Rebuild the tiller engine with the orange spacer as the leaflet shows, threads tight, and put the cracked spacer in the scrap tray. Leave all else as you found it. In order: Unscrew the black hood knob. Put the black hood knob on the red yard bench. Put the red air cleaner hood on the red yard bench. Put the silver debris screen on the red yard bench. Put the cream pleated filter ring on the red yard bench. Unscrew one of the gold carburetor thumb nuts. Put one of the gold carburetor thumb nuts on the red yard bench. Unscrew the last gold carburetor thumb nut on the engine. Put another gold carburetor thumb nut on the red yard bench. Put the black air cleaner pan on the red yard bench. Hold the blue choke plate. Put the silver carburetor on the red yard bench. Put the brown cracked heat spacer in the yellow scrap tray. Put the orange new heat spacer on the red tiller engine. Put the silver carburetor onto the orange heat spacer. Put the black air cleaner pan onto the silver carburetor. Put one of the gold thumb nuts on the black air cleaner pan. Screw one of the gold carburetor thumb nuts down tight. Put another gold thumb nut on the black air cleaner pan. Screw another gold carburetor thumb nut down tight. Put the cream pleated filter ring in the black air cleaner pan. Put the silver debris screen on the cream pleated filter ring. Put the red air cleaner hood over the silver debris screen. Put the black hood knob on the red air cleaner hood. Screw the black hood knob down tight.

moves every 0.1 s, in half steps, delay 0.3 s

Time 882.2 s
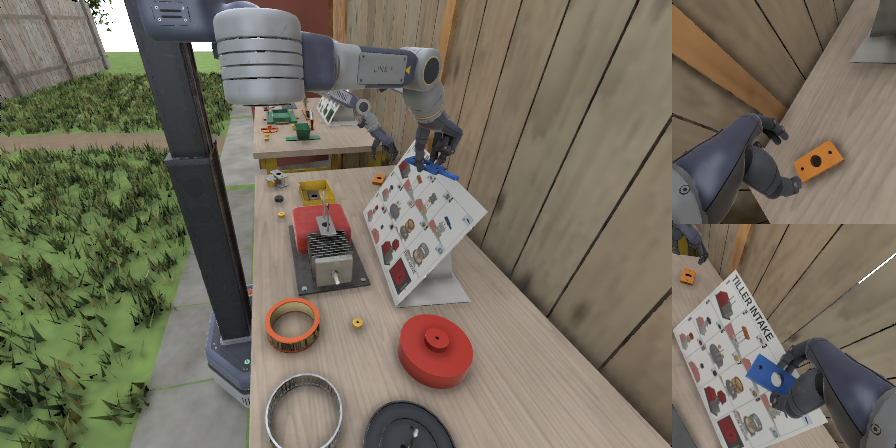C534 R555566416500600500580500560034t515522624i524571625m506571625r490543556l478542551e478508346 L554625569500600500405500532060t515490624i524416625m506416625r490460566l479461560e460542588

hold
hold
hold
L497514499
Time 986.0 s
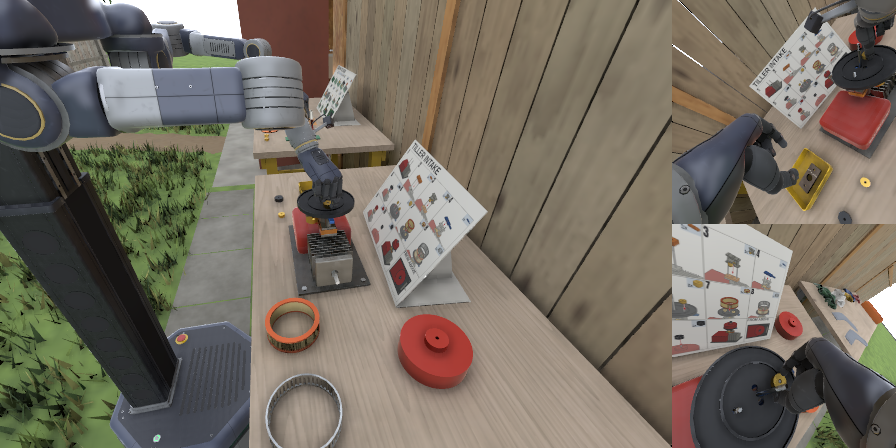C534 R496595419500600500571500429009t515529624i516563625m506544564r490541557l478541552e476520364 L469569499500600500403500522022t515479624i516428625m506457574r490460566l479460559e369511529

R501498497502496499500t500501500i500499500m500499500r500499500l500499500
R501500497500480500500t500499500i500501500m500500499l500500499e501486490
R499500498500456500500t500498500i500503500
R499498498500428500500t500497500i500504500
R498498497500402500500t500497500i500504500e502466422
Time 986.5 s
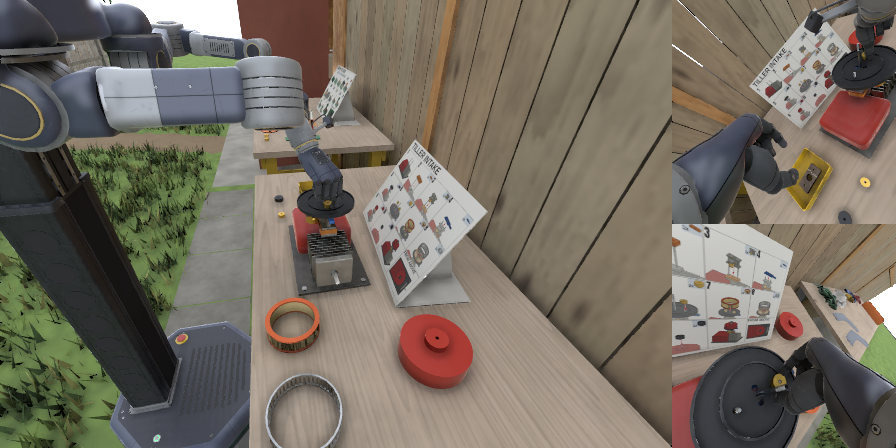C534 R496594419500600500572500430011t515528625i516564625m506544564r490542558l478541552e476520363 L468569499500600500403500522022t515479624i516428625m506457574r490460566l479460559e369511529

R497500495500386500500e497460402
R495500496501382502500t500499500m500500504r500499502l500500501e488466401
R496500498503390501500m500500506r500499504l501499503
R497498499502404499500m500500506e481476426
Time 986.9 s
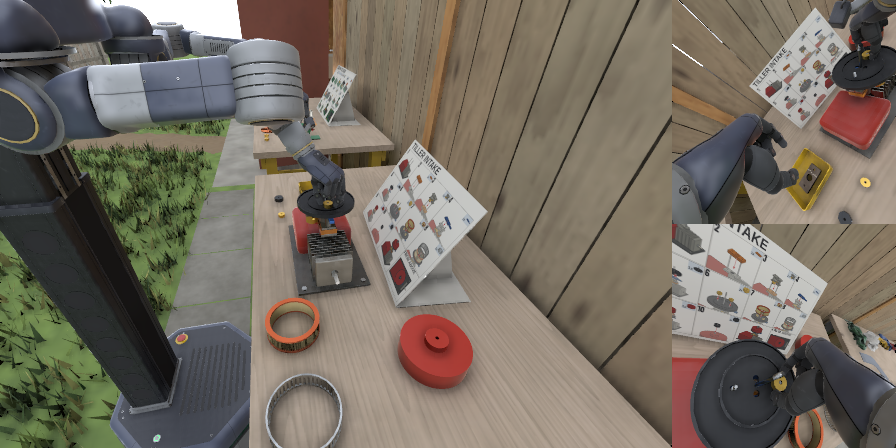C534 R496594419500600500597500475016t515525625i516567625m506544563r490541557l478541552e477515353 L469569499500600500403500522022t515479624i516428625m506457574r490460566l479460559e369511529

R497500499501412502500t500503500i499500500m500500507r500500507l501499507
R499498498503428501500t500506500i499496500e485462476
R499496498503448501500t500506500e489454502
R499498498503458501500t500504500i500495500l500500501
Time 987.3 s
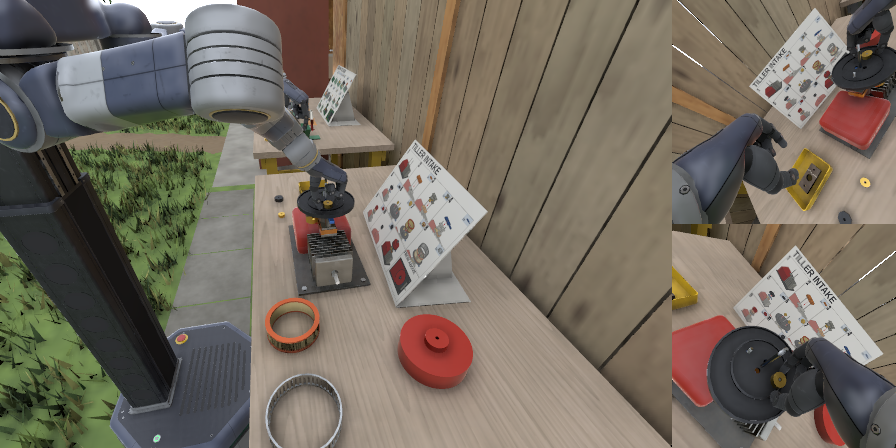C534 R496595419500600499584501554017t515524625i516569625m506544569r490540560l478540554e474508334 L469569499500600500403500522022t515479624i516428625m506457574r490460566l479460559e369511529

R500498500502466499500t501503499i501496499
R499498498500496500500t501508497i502491497m500500498r500500498l500500498e501506497
R496498498500524500500t501513496i502487496m500500497r500500497e503510501
R494498499500538500500t501513496i502487496m500500497l501500497e506528494
